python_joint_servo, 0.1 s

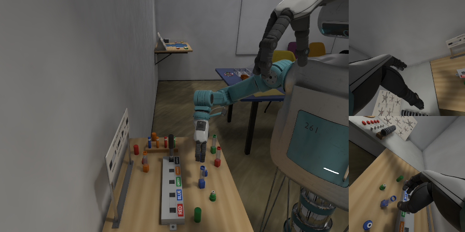R joints -1 56 5 129 69 -73 -13, 372 -295 960, 0 0 -100, 72 69 0, 34, tips 15 22 124, 24 71 125, 6 72 125. L joints 123 7 -60 75 72 -115 61, 472 27 1383, 0 0 -100, -100 0 0, 96, tips 15 12 123, 21 -106 124, 4 -106 125. Torso joints 349. Base. Camera 834 252 1465, -48 -77 -43, -85 53 -1
right.servo_j([-0.017, 0.975, 0.091, 2.248, 1.210, -1.272, -0.228])
right.gripper.move(0.034)
right.move_thumb(0.015, 0.022, 0.124)
right.move_index(0.024, 0.071, 0.125)
right.move_middle(0.006, 0.072, 0.125)
left.servo_j([2.148, 0.126, -1.043, 1.306, 1.257, -2.005, 1.066])
left.gripper.move(0.096)
left.move_thumb(0.015, 0.012, 0.123)
left.move_index(0.021, -0.106, 0.124)
left.move_middle(0.004, -0.106, 0.125)
torso.move(0.349)
base.move(0.000, 0.000, 0.000)

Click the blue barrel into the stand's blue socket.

right.servo_j([-0.019, 0.949, 0.020, 2.191, 1.207, -1.224, -0.349])
right.gripper.move(0.036)
right.move_index(0.024, 0.072, 0.126)
